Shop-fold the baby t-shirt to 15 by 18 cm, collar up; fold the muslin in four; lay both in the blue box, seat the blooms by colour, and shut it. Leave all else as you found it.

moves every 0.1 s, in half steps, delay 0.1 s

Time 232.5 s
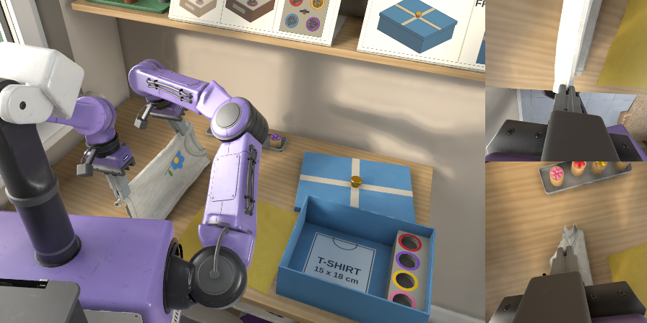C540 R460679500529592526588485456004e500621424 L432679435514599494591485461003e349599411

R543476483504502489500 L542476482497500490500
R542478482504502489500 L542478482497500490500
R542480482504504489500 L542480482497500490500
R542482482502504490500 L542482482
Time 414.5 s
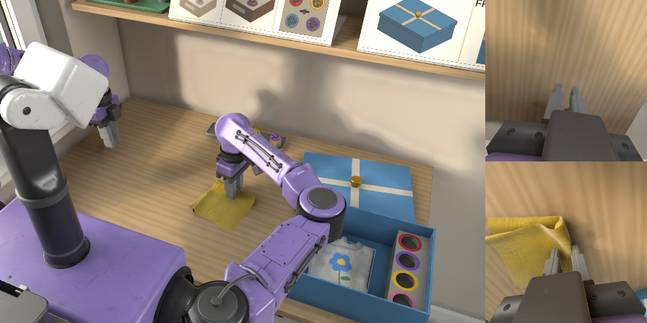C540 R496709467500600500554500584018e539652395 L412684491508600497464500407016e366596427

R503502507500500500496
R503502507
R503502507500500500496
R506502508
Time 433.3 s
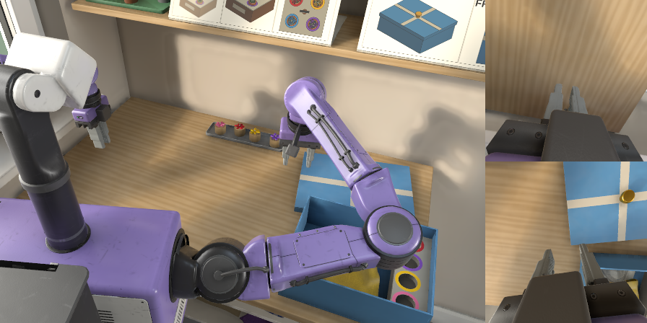C540 R534672460502598520599500488046e565643376 L405684490508600497469500405016e364599422

L562500501502514499500 B503500523
R503500495 L562500501502514499500 B503500522
R506500495 L560500501502512499500 B503500521
R506500495 L560500501500512500500 B503500519
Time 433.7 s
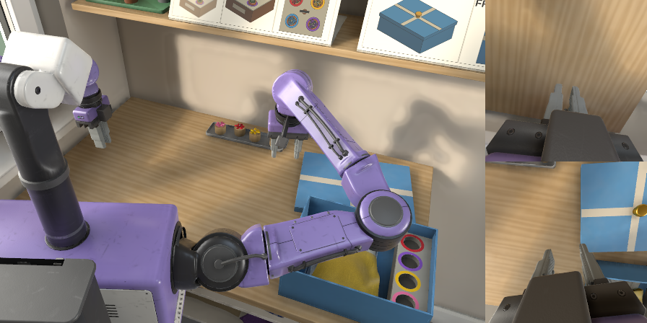C540 R527672467501598520600500494046e563643385 L405684490508600497468500405016e365601421

R508500494500502500500 L555500502500512500500 B503500517
R508500494 L554500503500512500500 B503500515
R508500491 L550500501500510500500 B503500514
R508500491500502500500 L544500500500508500500 B502500512
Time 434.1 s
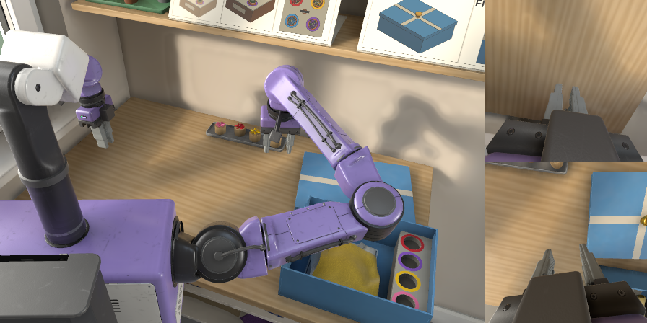C540 R524672472500598520600500498046e562644391 L407684491508600497467500406016e366602422

R509500492500502500500 L540500501500508500500 B501500510
R509500492500504500500 L534498501500508500500 B501500508
R511498491 L530498502 B501500506
R511500491 L525500503500506500500
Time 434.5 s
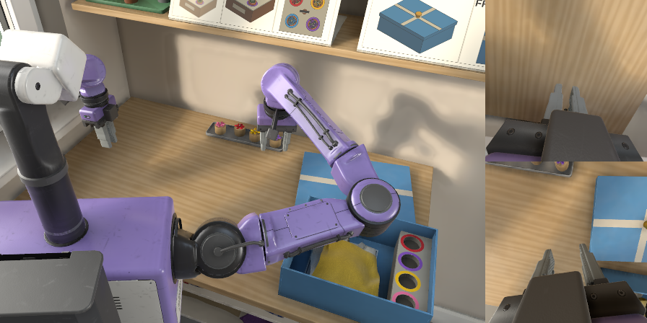C540 R522672473500598520600500499046e562645393 L409684491508600497466500406016e367603422

R511500491500502500500 L520502502 B500500501
R511500491500502500500 L516500500
R509498492 L513498500502502499500
R508498494500502500500 L508498501
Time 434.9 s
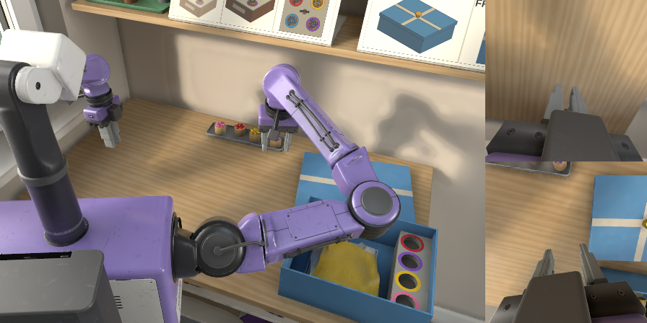C540 R523672472500598520600500498046e562646392 L412684491508600497464500407016e369604423

hold
L503500500
hold
hold
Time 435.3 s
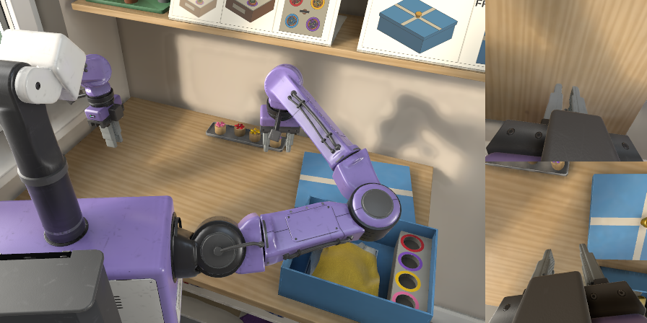C540 R524672472500598520600500498046e562647392 L413684491508600497464500407016e369604423

hold
R492504506
R484510515503502500500
R469520528504504499500
R454530542507506499503
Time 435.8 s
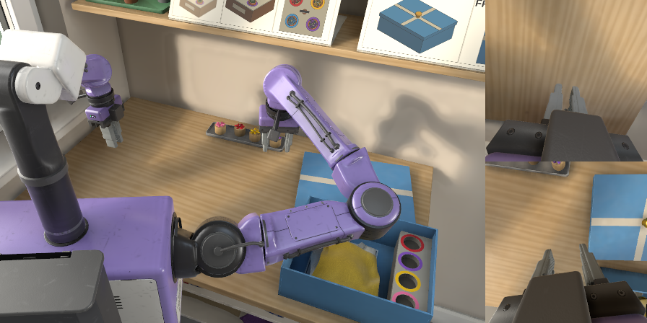C540 R523673473500598521600501497046e562646393 L413684491508600497463500407016e369604423

R440538559507508499500
R430544569510510500500
R424546577510510500500
R420546583510510500500
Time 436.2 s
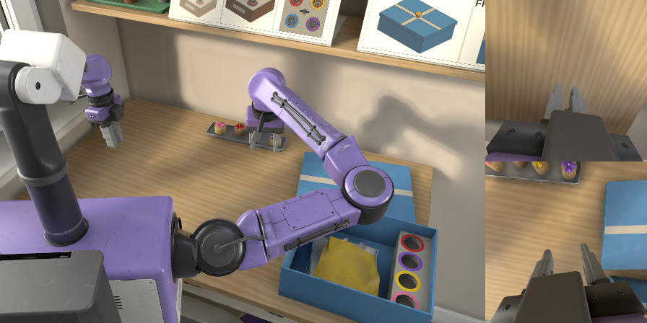C540 R513679483502597525600500492049e558640401 L413684491508600497464500407016e369604423

R423542583510510500500
R427536582507510499503
R435530581507510499500e446476580
R441522579506510501500e444480577
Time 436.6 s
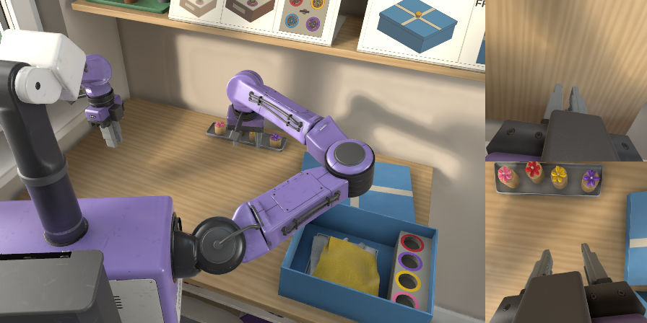C540 R503685495504596528599499487052e551634413 L413684491508600497464500407016e369604423

R445518581506510501500
R446514583503510500500
R447512584503510500500
R450510584503510500500
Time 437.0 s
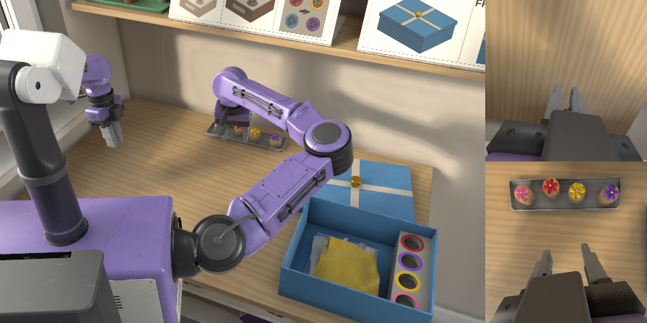C540 R495687507506596529598500482052e542631424 L413684491508600497464500407016e369604423

R454508583503508500500
R457508581503508500500e429504558
R464508576503506500500e432508553
R468508572e438518548
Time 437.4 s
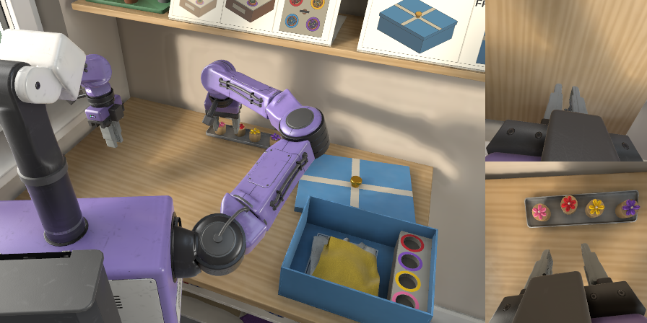C540 R488689519507595529597500478052e531631433 L413684491508600497463500407016e369604423

R476510566e442516542
R479512563e443520538
R484512559
R486512555
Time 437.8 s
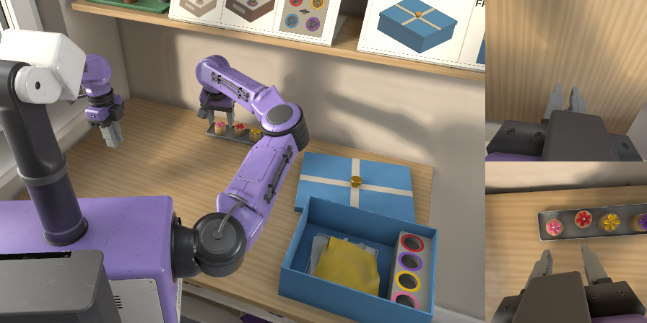C540 R485690528507595529597500477052e524633438 L413684491508600497464500407016e369604423

R490510544
R492508535
hold
hold
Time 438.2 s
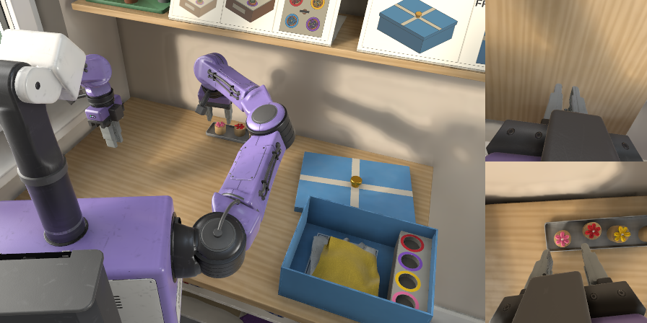C540 R484692535507595530597500477052e516636443 L413684491508600497464500407016e369604423

R498500504
hold
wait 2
R501504504
R501510507
